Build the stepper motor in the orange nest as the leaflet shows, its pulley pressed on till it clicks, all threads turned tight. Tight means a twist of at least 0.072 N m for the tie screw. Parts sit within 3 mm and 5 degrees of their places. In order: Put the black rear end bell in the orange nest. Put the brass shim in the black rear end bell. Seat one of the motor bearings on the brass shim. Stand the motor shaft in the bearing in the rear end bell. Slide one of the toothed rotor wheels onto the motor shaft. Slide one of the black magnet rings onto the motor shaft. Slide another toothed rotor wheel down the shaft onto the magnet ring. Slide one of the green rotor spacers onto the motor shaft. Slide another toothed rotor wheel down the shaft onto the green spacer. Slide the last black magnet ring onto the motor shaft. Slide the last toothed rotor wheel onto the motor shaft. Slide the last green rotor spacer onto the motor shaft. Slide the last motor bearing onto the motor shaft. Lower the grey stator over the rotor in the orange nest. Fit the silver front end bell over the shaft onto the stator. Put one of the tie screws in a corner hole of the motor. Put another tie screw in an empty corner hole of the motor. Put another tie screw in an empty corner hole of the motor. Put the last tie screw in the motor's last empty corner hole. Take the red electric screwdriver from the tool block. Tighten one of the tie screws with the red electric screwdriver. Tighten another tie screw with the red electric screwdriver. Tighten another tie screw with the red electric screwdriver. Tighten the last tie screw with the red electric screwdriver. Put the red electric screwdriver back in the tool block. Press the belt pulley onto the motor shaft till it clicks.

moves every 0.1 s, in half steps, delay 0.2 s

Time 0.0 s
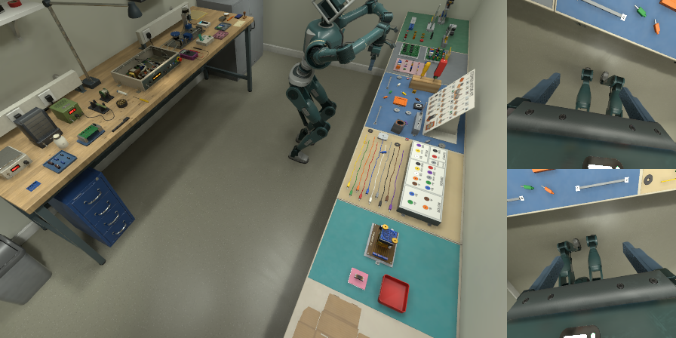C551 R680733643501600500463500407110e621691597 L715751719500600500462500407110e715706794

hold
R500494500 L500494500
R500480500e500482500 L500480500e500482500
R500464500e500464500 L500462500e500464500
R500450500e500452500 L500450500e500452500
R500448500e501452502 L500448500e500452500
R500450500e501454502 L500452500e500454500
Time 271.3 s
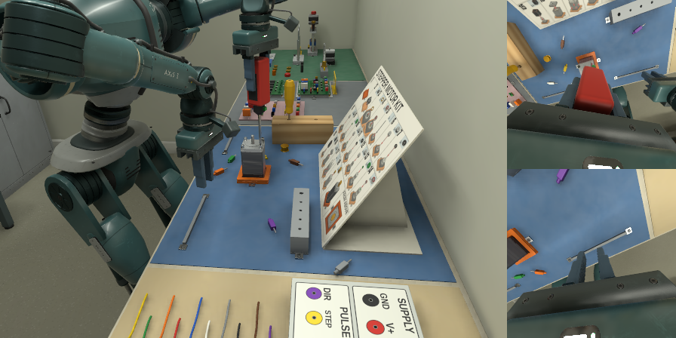C528 R471602426500600500461500408022e439517365 L500565469500600500439500421042e516515542

hold
L500518500500500498500
hold
L502518500
hold
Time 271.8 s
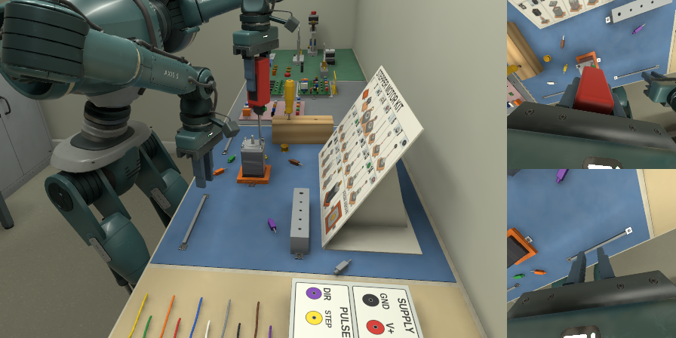C528 R471602426500600500461500408022e439517365 L500565469499600500439500421042e516514542

hold
L502518500
hold
hold
hold
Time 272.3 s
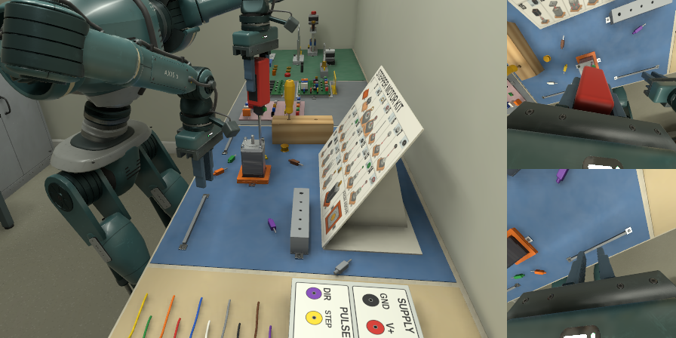C528 R471602426500600500461500408022e439517365 L500565469499600500439500421042e516514542

L502518500
hold
hold
hold
hold
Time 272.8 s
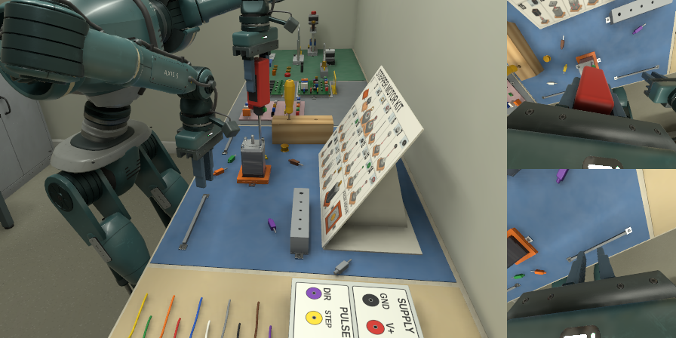C528 R471602426500600500461500408022e439517365 L500565469500600500439500421042e516514542

L502518500
hold
hold
hold
hold
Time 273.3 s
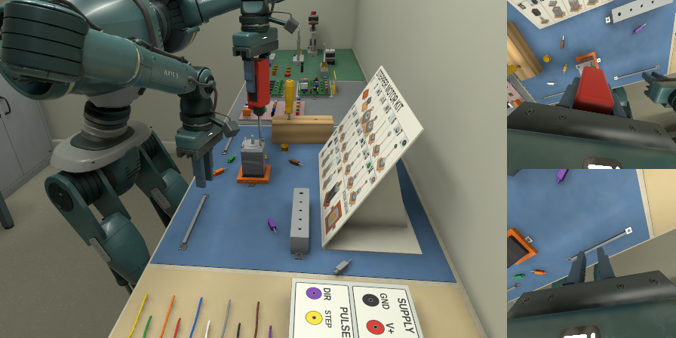C528 R471602426500600500461500408022e439517365 L500566469500600500439500421042e516514542

hold
hold
hold
L500516502
L500516502
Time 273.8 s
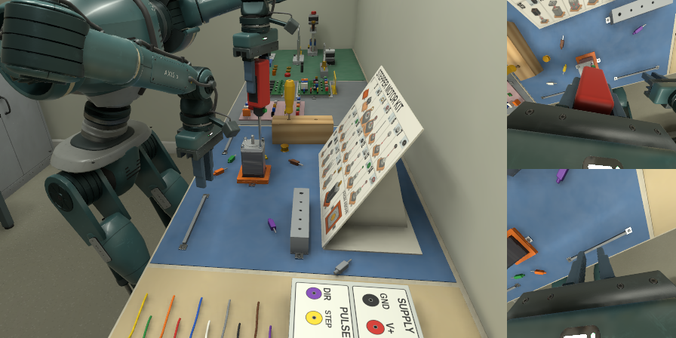C528 R471602426500600500461500408022e439517365 L500566469499600500439499420042e516515542

hold
hold
L502502502
L500486504
L493458512
L481432527
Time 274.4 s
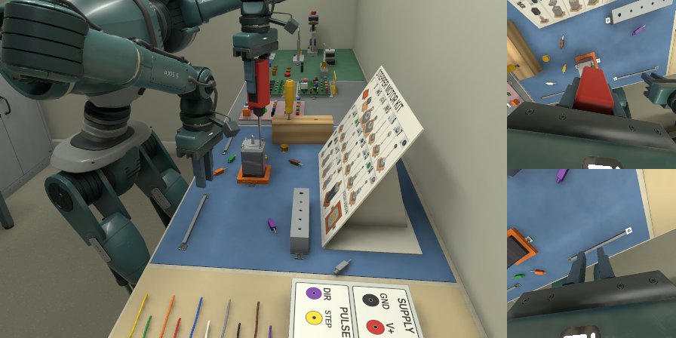C528 R471602426500600500461500408022e439517365 L500566469499600499440499420042e516515543

L464434544
L453476559
L463506552
L476518533
L487522517
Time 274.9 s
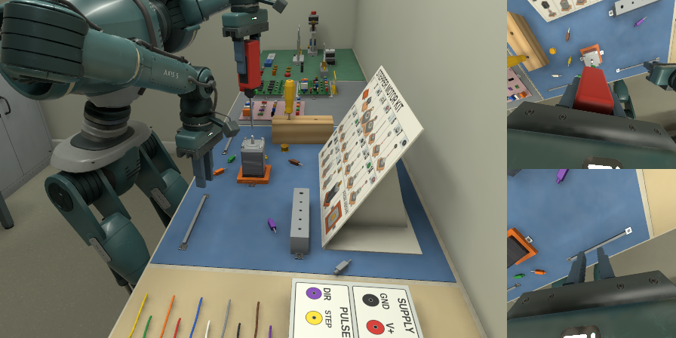C528 R471602426500600500461500408022e439517365 L494556477501600500439500421042e514510549

L494522506
L498514502
hold
hold
hold
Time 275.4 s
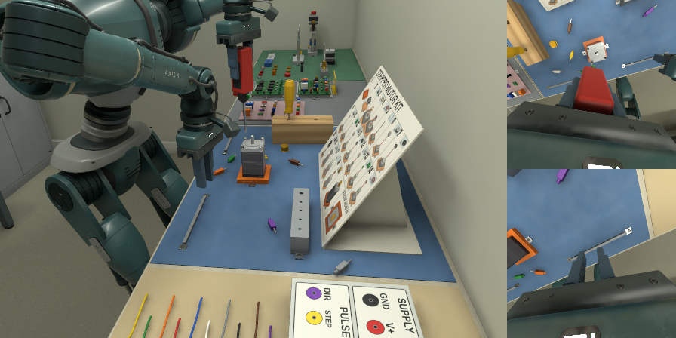C528 R471602426500600500461500408022e439517365 L490561482500600500439500421042e514513553

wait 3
L500508498
L498516498
L498518498
L498516500e500502498
L500516500
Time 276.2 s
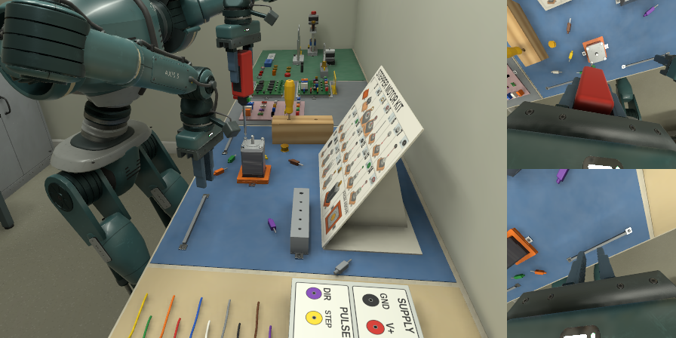C528 R471602426500600500461500408022e439517365 L490563482500600500439500421042e514514553

L500516500
L502518500
hold
hold
hold
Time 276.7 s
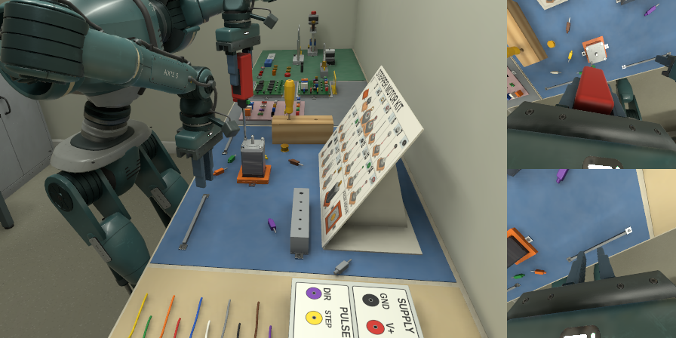C528 R471602426500600500461500408022e439517365 L490565482500600500439500421042e514514553

hold
hold
hold
hold
L500518500
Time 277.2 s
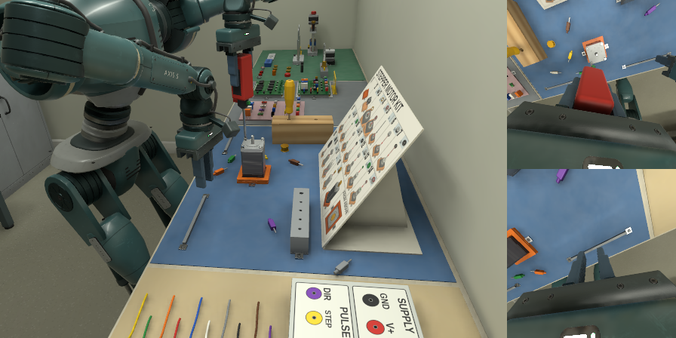C528 R471602426500600500461500408022e439517365 L490565482500600500439500421042e514514553

hold
hold
hold
hold
hold
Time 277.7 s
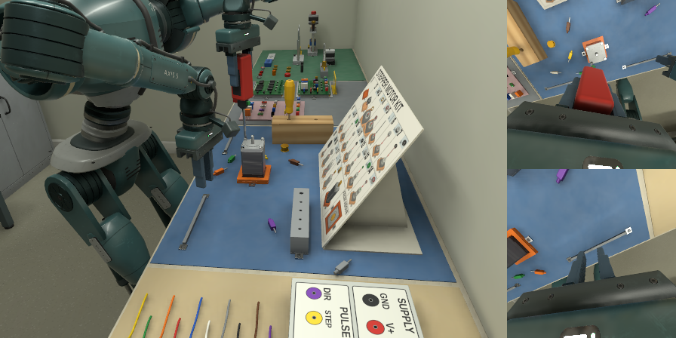C528 R471602426500600500461500408022e439517365 L490565481500600500439500421042e514514553

L502518502
hold
hold
hold
hold
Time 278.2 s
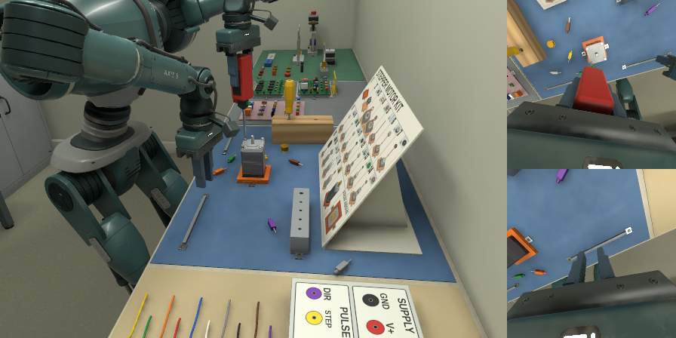C528 R471602426500600500461500408022e439517365 L490565482500600500439500421042e514514553

hold
hold
hold
L502516500
hold
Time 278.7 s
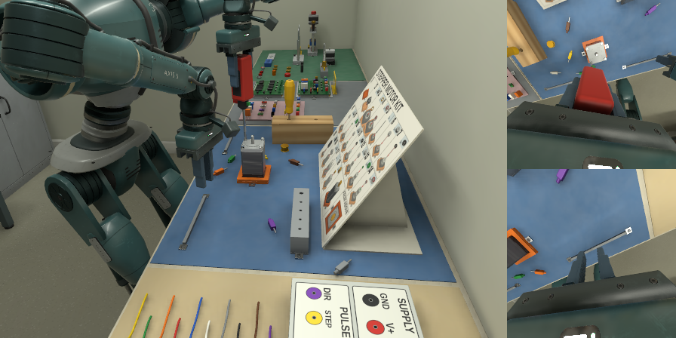C528 R471602426500600500461500408022e439517365 L490566482500600500439500421042e514515553

hold
L500516500
hold
hold
L502516502
